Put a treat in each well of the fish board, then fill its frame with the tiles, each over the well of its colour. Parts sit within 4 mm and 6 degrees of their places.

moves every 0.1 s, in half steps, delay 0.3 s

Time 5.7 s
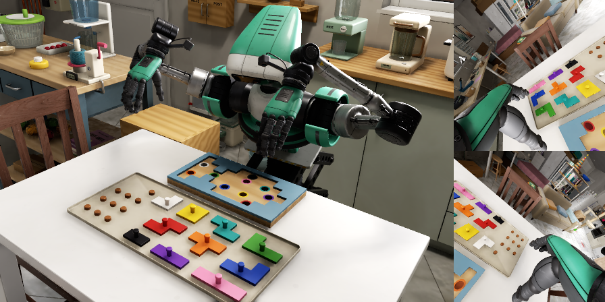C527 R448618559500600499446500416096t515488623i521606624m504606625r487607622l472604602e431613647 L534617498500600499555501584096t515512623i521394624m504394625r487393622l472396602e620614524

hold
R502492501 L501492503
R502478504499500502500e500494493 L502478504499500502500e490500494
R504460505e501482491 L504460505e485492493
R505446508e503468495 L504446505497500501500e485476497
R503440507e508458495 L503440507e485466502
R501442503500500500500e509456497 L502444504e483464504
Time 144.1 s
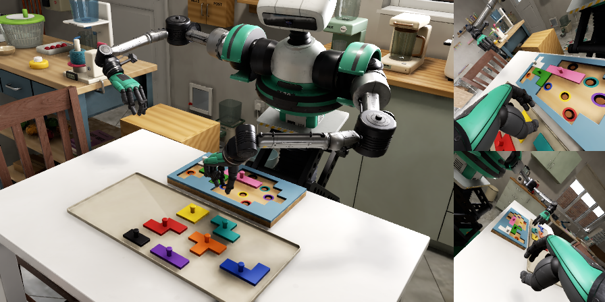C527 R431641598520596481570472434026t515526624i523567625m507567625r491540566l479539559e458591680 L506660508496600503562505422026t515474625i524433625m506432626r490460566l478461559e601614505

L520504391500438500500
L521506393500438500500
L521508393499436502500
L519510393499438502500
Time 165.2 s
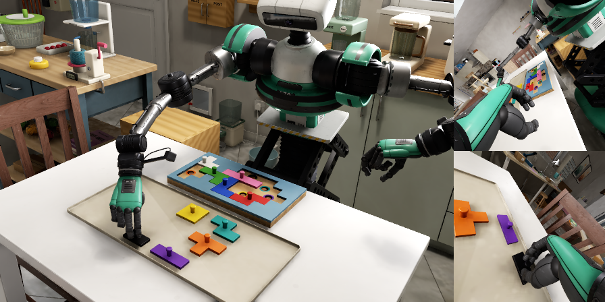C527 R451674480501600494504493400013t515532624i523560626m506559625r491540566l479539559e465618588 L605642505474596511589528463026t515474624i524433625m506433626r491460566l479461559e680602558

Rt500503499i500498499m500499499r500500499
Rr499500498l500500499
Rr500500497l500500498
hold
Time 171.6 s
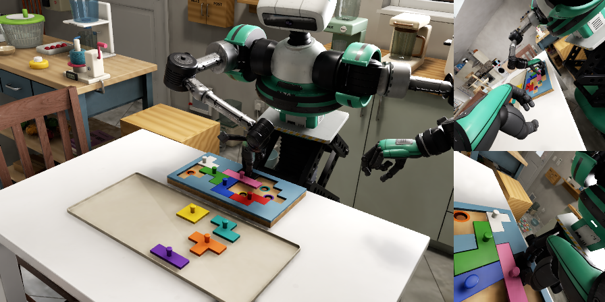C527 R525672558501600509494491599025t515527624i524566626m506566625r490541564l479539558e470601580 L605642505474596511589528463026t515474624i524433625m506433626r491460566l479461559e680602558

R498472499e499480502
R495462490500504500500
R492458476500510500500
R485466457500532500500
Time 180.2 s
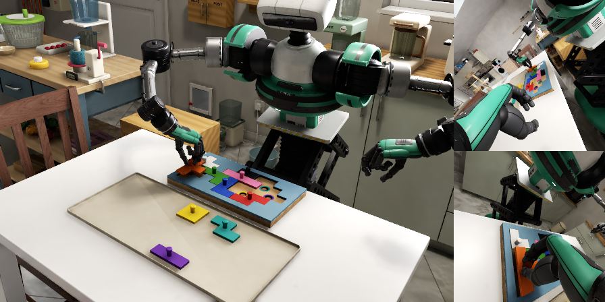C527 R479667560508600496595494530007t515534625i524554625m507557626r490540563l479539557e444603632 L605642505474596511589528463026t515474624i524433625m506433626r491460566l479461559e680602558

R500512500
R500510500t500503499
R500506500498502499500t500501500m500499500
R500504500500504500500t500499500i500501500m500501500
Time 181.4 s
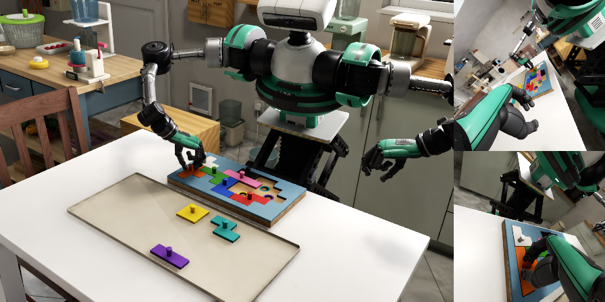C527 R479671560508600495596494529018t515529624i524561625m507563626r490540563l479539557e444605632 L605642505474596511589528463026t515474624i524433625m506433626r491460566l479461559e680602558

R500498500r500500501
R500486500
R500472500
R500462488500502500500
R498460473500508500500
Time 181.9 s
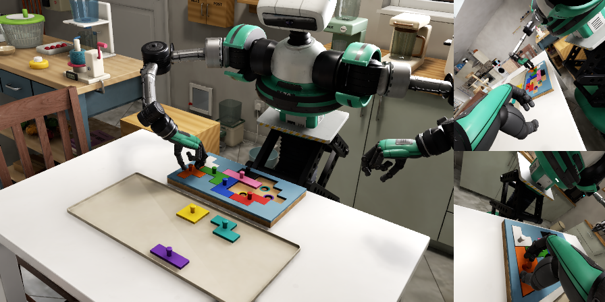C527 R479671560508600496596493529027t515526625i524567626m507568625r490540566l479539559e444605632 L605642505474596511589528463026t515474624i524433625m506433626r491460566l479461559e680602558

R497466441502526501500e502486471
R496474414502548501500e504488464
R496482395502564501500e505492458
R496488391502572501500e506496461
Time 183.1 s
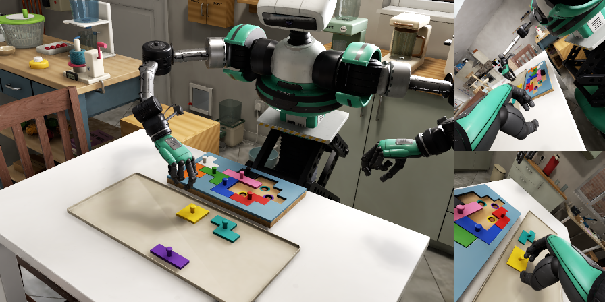C527 R477659513503600495575494434027t515526625i524567626m507568625r490540566l479539559e447600613 L605642505474596511589528463026t515474624i524433625m506433626r491460566l479461559e680602558

R494508387498574499500e560462410
R494510387498574499500
R493514389497574501500
R494516394497568501500
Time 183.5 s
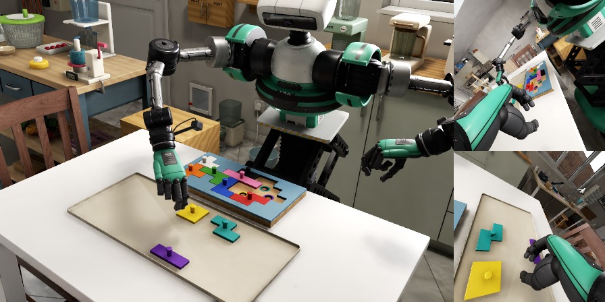C527 R476660490501600495532495405027t515526625i524567626m507568625r490540566l479539559e454595599 L605642505474596511589528463026t515474624i524433625m506433626r491460566l479461559e680602558

R496522414496548502500
R497526438498526503500
R497524467499510502500
R499518487
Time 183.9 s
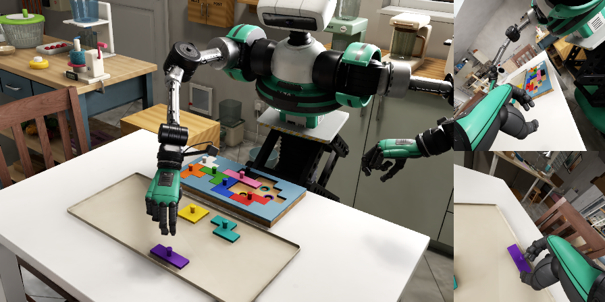C527 R475663469501600494484495401027t515526625i524567626m507568625r490540566l479539559e471593579 L605642505474596511589528463026t515474624i524433625m506433626r491460566l479461559e680602558

hold
hold
hold
hold
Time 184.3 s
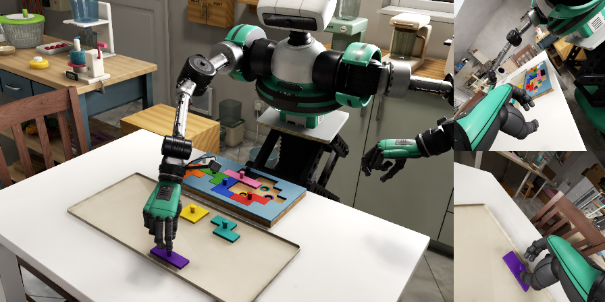C527 R474668463500600494477494403027t515526625i524567626m507568625r490540566l479539559e482601572 L605642505474596511589528463026t515474624i524433625m506433626r491460566l479461559e680602558

hold
R500508500
R500518500t500504500i500496500m500497500
R500526500t500506500i500494500m500495500
R500528500i500494500m500494500
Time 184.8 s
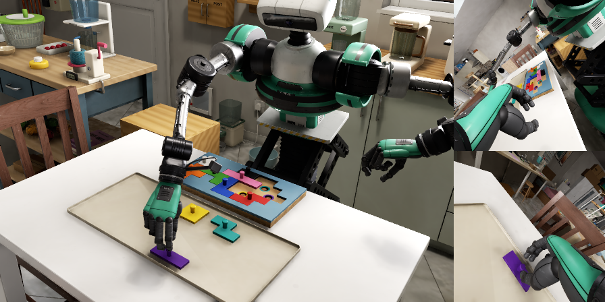C527 R474668462499600494477494403027t515526625i524567626m507568625r490540566l479539559e483602572 L605642505474596511589528463026t515474624i524433625m506433626r491460566l479461559e680602558

R500522500t500505500i500493500m500494500
R502514501t500505500i500493500m500494500
R499504502t500505500i500493500m500494500
Ri500493500m500494500
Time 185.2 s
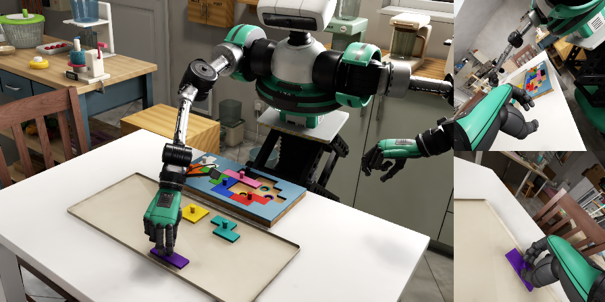C527 R474673462500600494477494403015t515532625i524561626m507562626r490540566l479539559e484605571 L605642505474596511589528463026t515474624i524433625m506433626r491460566l479461559e680602558

Rt500504499i499497499m499498499
R500500500r500500499l500500499
Rr500500498l500500498
Ri500500499m500499499r500500497
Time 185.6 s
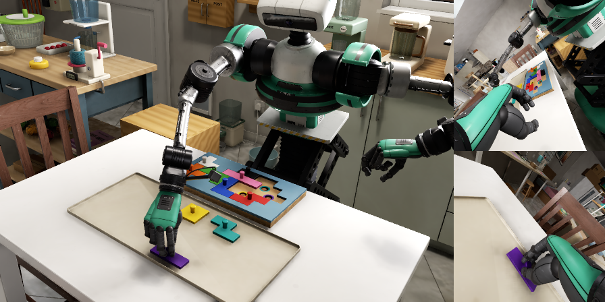C527 R474674463499600494477494403007t515534625i525554627m507557626r490540566l479539559e484606571 L605642505474596511589528463026t515474624i524433625m506433626r491460566l479461559e680602558

hold
hold
hold
R500486500
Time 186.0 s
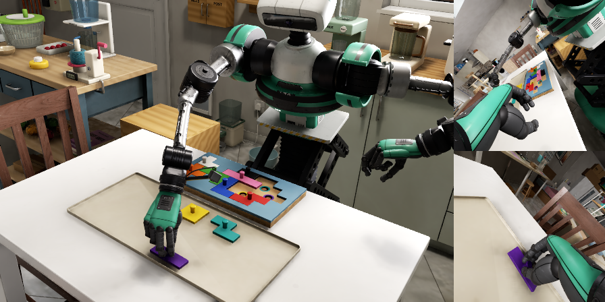C527 R474674462499600494477494403006t515535625i524555626m506558626r490540563l479539557e484606571 L605642505474596511589528463026t515474624i524433625m506433626r491460566l479461559e680602558

R502470501
R506448506
R515438517
R536436537e447432535
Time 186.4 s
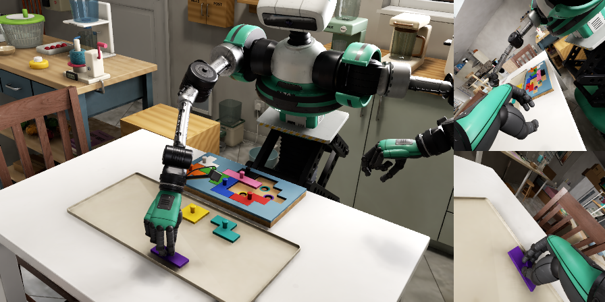C527 R474673462499600494477494403006t515535625i524555625m506558626r490540563l479539557e484606571 L605642505474596511589528463026t515474624i524433625m506433626r491460566l479461559e680602558

R556446557e439438547
R571458571500498500500
R576468575
R578480578
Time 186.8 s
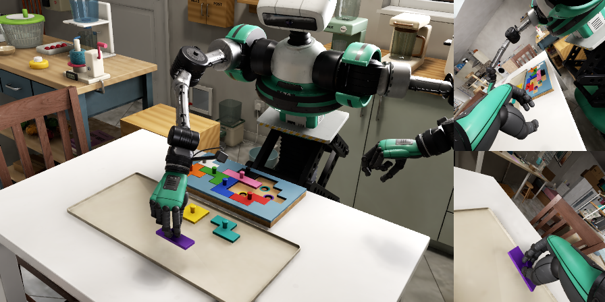C527 R479661467499600494477494403006t515535625i524555625m506558626r490540563l479539557e477595575 L605642505474596511589529463026t515474624i524433625m506433626r491460566l479461559e680602558

R581484578503498499500e484454528
R580490580e490462522
R578494578502498501500e495466518
R578496578502498501500e498472511
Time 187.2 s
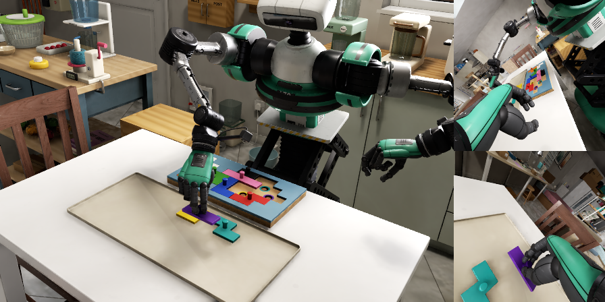C527 R494655483498600493478493403006t515535625i524555625m506558626r490540563l479539557e468583584 L605642505474596511589529463026t515474624i524433625m506433626r491460566l479461559e680602558

R580502580e503480507
R579504577e509482501
R579506577503498502500
R578512578
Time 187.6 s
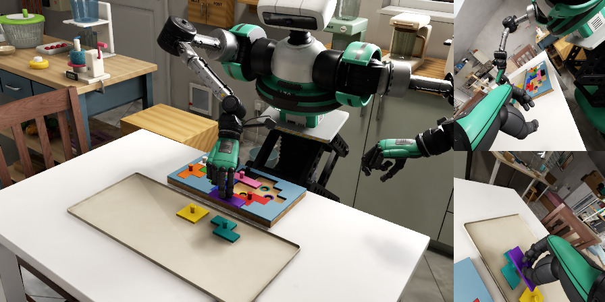C527 R512654501498600493479493402006t515535625i524555625m506558626r490540563l479539557e467575589 L605642505474596511589528463026t515474624i524433625m506433626r491460566l479461559e680602558

R577512576502498501500e520494484
R574522574
R568530568502498501500e516530472 Le500500500
R548538547e511544472
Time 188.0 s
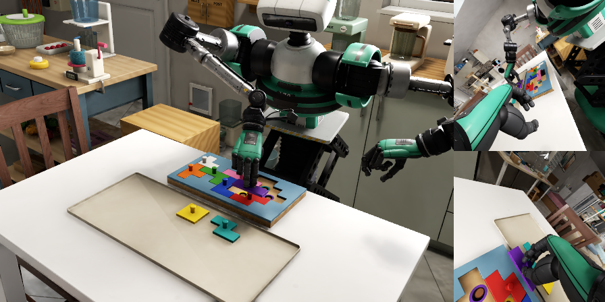C527 R528656517497600494480494402006t515535625i524555625m506558626r490540563l479539557e470573587 L605642505474596511589528463026t515474624i524433625m506433626r491460566l479461559e680602558

R526540526
R510530511e503528488
R504518505e493526496
hold
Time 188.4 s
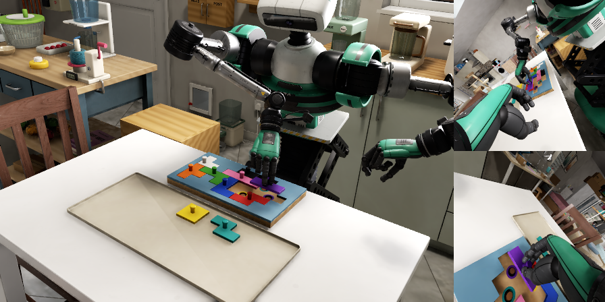C527 R538662526496600495481494402006t515535625i524555625m506558626r490540563l479539557e472577583 L605642505474596511589528463026t515474624i524433625m506433626r491460566l479461559e680602558

hold
hold
hold
R500500500
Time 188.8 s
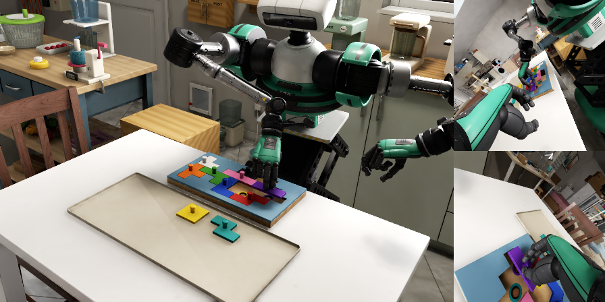C527 R539666527496600495481494402006t515535625i524555625m506558626r490540563l479539557e472582581 L605642505474596511589528463026t515474624i524433625m506433626r491460566l479461559e680602558

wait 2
R500504500
R503508499503500499500
R503512499
R502514501502500501500
R501516503
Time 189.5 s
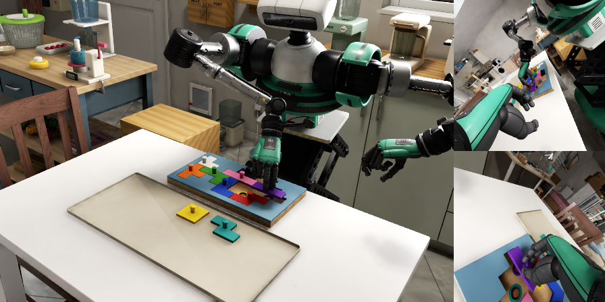C527 R539666527496600495481494402006t515535625i524555625m506558626r490540563l479539557e472582581 L605642505474596511589528463026t515474624i524433625m506433626r491460566l479461559e680602558

R500514500e494522498
R501512498e494528498
R501510498t499502499l500500499e493526500
R500508500500502500500t500501500m500499500l500500499e496518500
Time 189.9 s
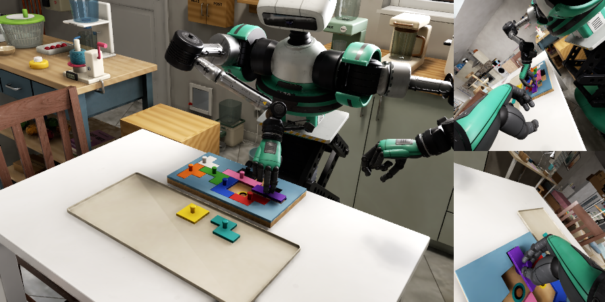C527 R540669527496600496481496402006t515535625i524555625m506558626r490540563l479539557e473584580 L605642505474596511589528463026t515474624i524433625m506433626r491460566l479461559e680602558

R500504500500504500500t500499500i500501500m500501500l500500501
R500502500t500499500i500502500m500502500l500500501
Rt500498500i500503500m500502500
Rt500497500i500503500m500503500
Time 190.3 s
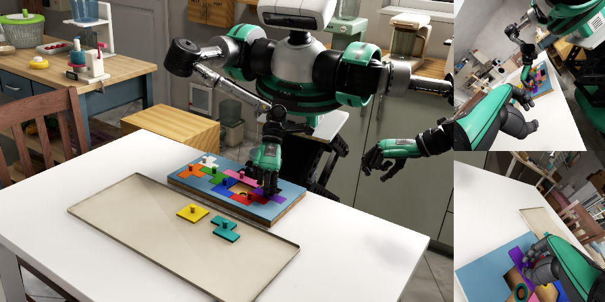C527 R539671527496600497480496402007t515535625i524555625m506558626r490540563l478539556e472589580 L605642505474596511589528463026t515474624i524433625m506433626r491460566l479461559e680602558

Rt500495500i500507500m500505500r500500501
Rt500493500i500510500m500507500r500500502l501500501
Rr500500502l501500502
Rr500500502
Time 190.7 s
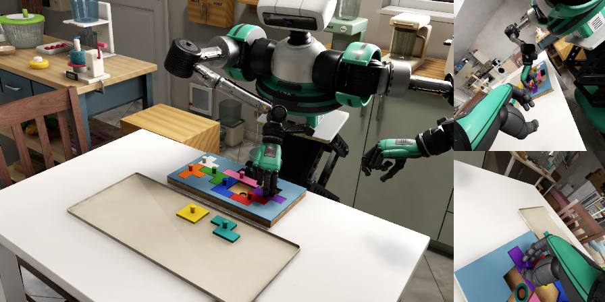C527 R540672527496600496479496402013t515532625i524558625m506561626r490540563l478539557e472590579 L605642505474596511589528463026t515474624i524433625m506433626r491460566l479461559e680602558

Rl500500501
R500498500r500500501
R500488500
R498474499
R494460494
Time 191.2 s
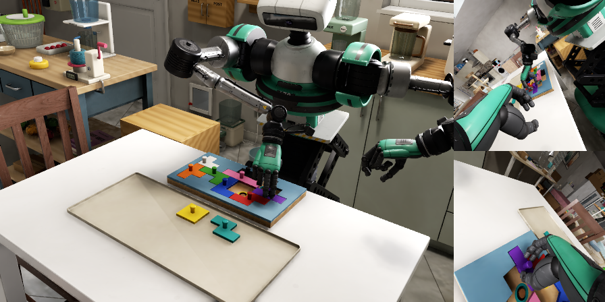C527 R540672527496600497479496402027t515526625i524567625m506568626r490540565l479539559e472590579 L605642505474596511589528463026t515474624i524433625m506433626r491460566l479461559e680602558

R486452484500502500500
R467458462498504499500e486476517
R445468441498508499500e483482520
R430480427499510497500e481494519
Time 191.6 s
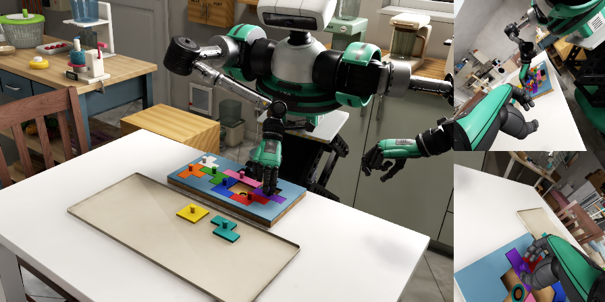C527 R539667526496600496480496402027t515526625i524567625m506568626r490540566l479539559e471588581 L605642505474596511589528463026t515474624i524433625m506433626r491460566l479461559e680602558

R428488420498510496500e484504514
R428498420497512498500e491508506
R429504421497512498500e498512499
R432514425497512498500
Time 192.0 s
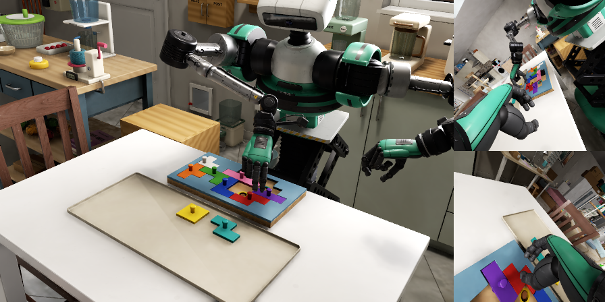C527 R530660516497600496475495403027t515526625i524567625m506568626r490540566l479539559e468584584 L605642505474596511589528463026t515474624i524433625m506433626r491460566l479461559e680602558

R435526430497510498500
R452532448
R470534469
R487526487
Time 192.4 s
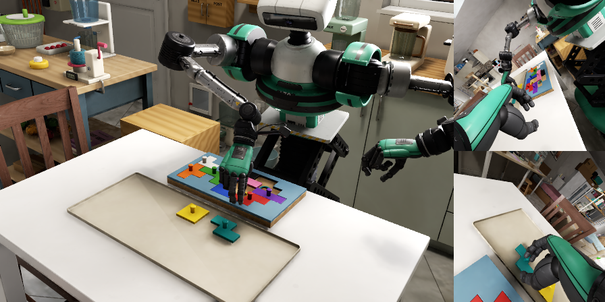C527 R515661500498600495467495406027t515526625i524568625m506568626r490540566l479539559e467587585 L605642505474596511589528463026t515474624i524433625m506433626r491460566l479461559e680602558

R496516495
hold
hold
hold
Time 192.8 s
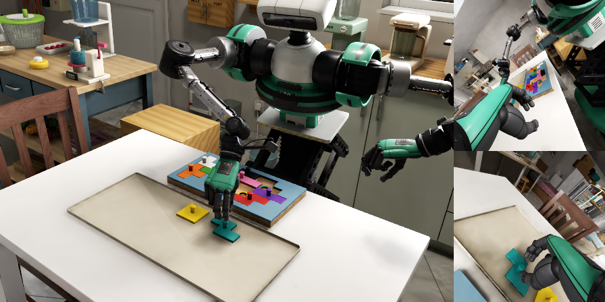C527 R508667492499600494465494407027t515526625i524568625m506568626r490540566l479539559e467592583 L605642505474596511589528463026t515474624i524433625m506433626r491460566l479461559e680602558

hold
R500500500500502500500
hold
hold
hold
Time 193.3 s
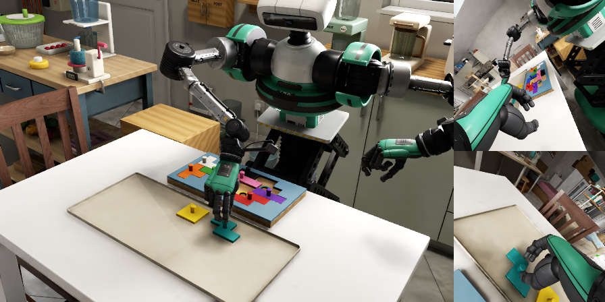C527 R508668491499600494464494407027t515526625i524568625m506568626r490540566l479539559e467593583 L605642505474596511589528463026t515474624i524433625m506433626r491460566l479461559e680602558

R502508501
R502516501t500504499i500498500m500496499e505502496
R500526500t500506499i500496500m500494499
R500526500t500505500i500496500m500495500
R499524502t500503500i500495500m500496500
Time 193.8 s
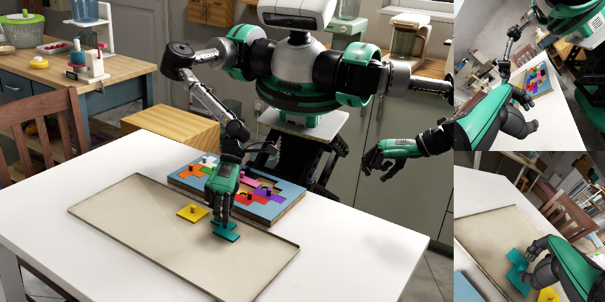C527 R508669491499600494464494407027t515526625i524567625m506567626r490540566l479539559e468593583 L605642505474596511589528463026t515474624i524433625m506433626r491460566l479461559e680602558

R499514502t500503500i500495500m500496500
Rt500504500i500495500m500495500
Ri500495500m500495500
Rt500504500i500495500m500495500
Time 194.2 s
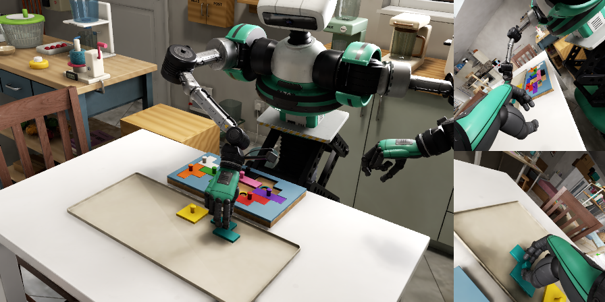C527 R508674491499600494464494407015t515532624i524562625m506561625r490540566l479539559e469596582 L605642505474596511589528463026t515474624i524433625m506433626r491460566l479461559e680602558

Rt500499500i500495500m501500500
Rm500501500
Rt500504499i499499499m500498499r500500499l500500499
Rr500500498l500500498
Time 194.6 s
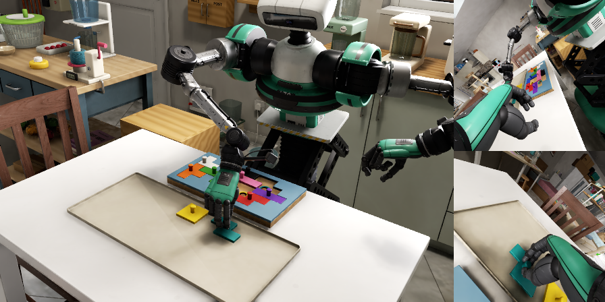C527 R508674492499600494464494407007t515534625i524556626m506556626r490540566l479539559e469596582 L605642505474596511589528463026t515474624i524433625m506433626r491460566l479461559e680602558

hold
Rr500500498
Rl501501499
R500498500
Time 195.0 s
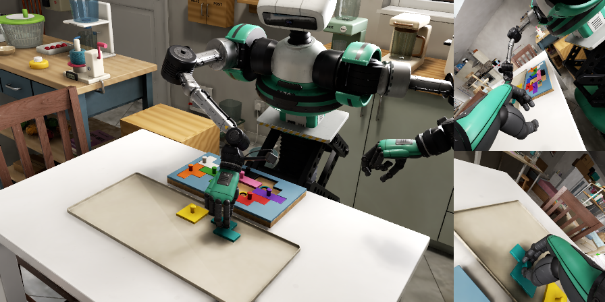C527 R508674492499600494464494407007t515535624i524556625m506557626r490540564l478539558e469596582 L605642505474596511589528463026t515474624i524433625m506433626r491460566l479461559e680602558

R500486500
R500470500
R505444508
R513428520e491456513
R530428546e488450519
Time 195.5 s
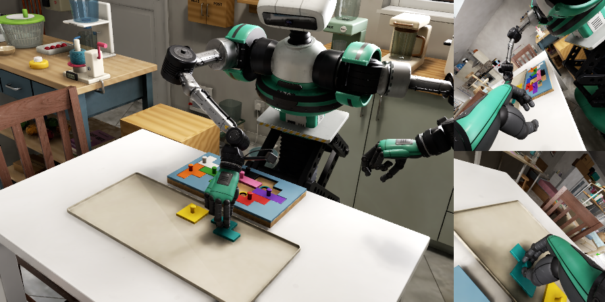C527 R508674492499600494464494407007t515535624i524556625m506557626r490540563l479540557e468596582 L605642505474596511589528463026t515474624i524433625m506433626r491460566l479461559e680602558

R545440571502498501500e485456524
R555458588e490466520
R558470592501498503500e495468516
R560486595e500480507
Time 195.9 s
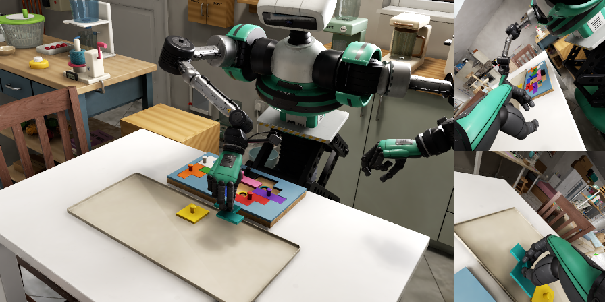C527 R511661496499600493464493407007t515535624i524556625m506557626r490540563l479540557e466588585 L605642505474596511589528463026t515474624i524433625m506433626r491460566l479461559e680602558

R562494597503496502500e504488500
R562502597e512490493
R560512595e516494486
R559522593502498501500e518502479
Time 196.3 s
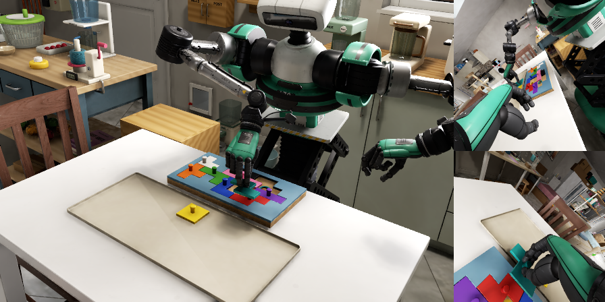C527 R522654514497600493465493407007t515535624i524556625m506557626r490540563l479540557e465582588 L605642505474596511589528463026t515474624i524433625m506433626r491460566l479461559e680602558

R555534585503496502500e527514470
R539542561e527520470
R521544535
R507534514
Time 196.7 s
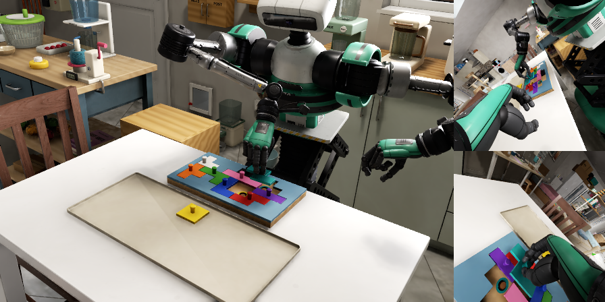C527 R534656534496600494467493406007t515535624i524556625m506557626r490540563l479540557e467581586 L605642505474596511589528463026t515474624i524433625m506433626r491460566l479461559e680602558

R502520504
R500508500
hold
hold
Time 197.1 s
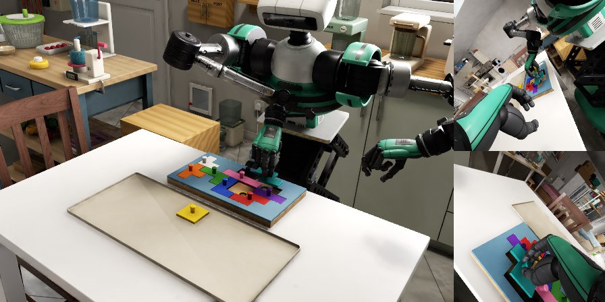C527 R540665542496600495468494405007t515535624i524556625m506557626r490540563l479540557e471585581 L605642504474596511589528463026t515474624i524433625m506433626r491460566l479461559e680602558

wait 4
R500504500500504500500
R500508500499508502500
R502512501
R502514501
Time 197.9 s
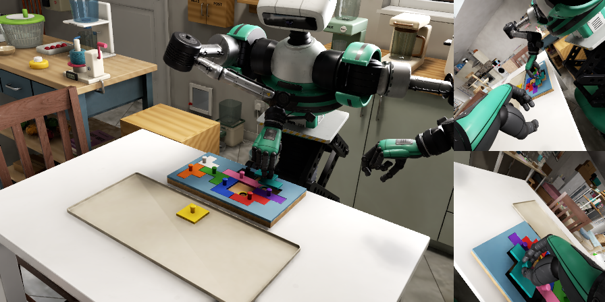C527 R540666542496600496468494405007t515535624i524556625m506557626r490540563l479540557e471585581 L605642505474596511589528463026t515474624i524433625m506433626r491460566l479461559e680602558

R500516500500502500500
R500516500
R500512500
R500508500t500502499
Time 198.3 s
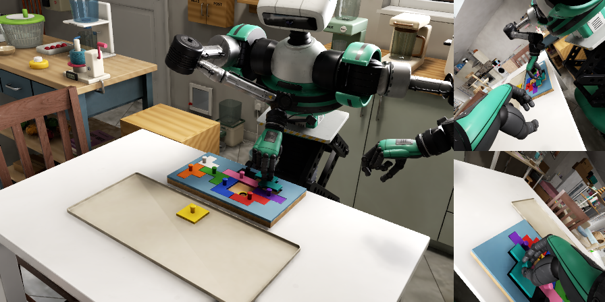C527 R540669542495600495465494407007t515535624i524556625m506557626r490540563l479540557e473588579 L605642505474596511589528463026t515474624i524433625m506433626r491460566l479461559e680602558

R500506500500502500500t500501500i500499500m500499500
R502506501500504500500t500499500i500501500m500501500
Rt500499500i500502500m500502500
Rt500498500i500503500m500502500
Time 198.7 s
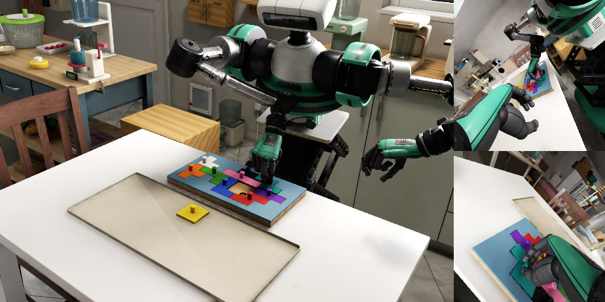C527 R540671542495600495464494407007t515534624i524556625m506557626r490540563l479540557e474589578 L605642505474596511589528463026t515474624i524433625m506433626r491460566l479461559e680602558

Rt500497500i500503500m500503500
Rt500495500i500506500m500507500r500500501
Rt500494500i500508500m500509500r500500502l500500501
Ri500507500m500506500l500500502
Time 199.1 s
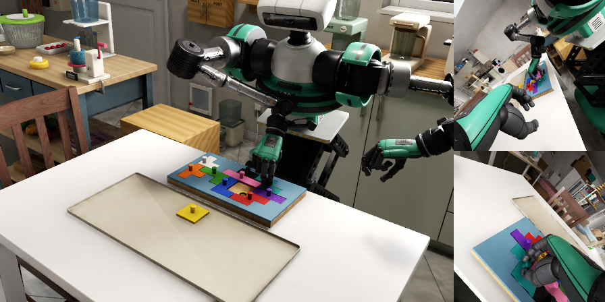C527 R540672542495600495462494408010t515533625i524558625m506558626r490540563l479540557e474590578 L605642505474596511589528463026t515474624i524433625m506433626r491460566l479461559e680602558

Rr500500502
Rl500499501
R500498500l500499501
R500488500e502486501
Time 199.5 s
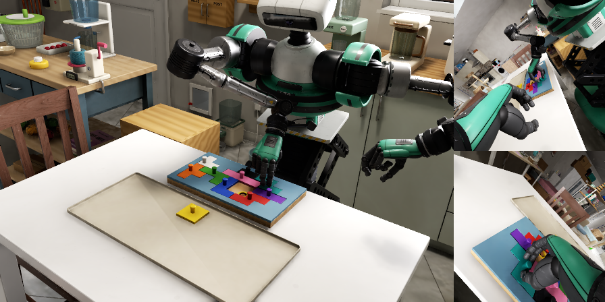C527 R540672542495600495462494408025t515527624i524566625m506567626r490540565l479540558e474590578 L605642505474596511589528463026t515474624i524433625m506433626r491460566l479461559e680602558

R497474501
R492458497500494500500
R484450495500484500500
R472458492498464499500
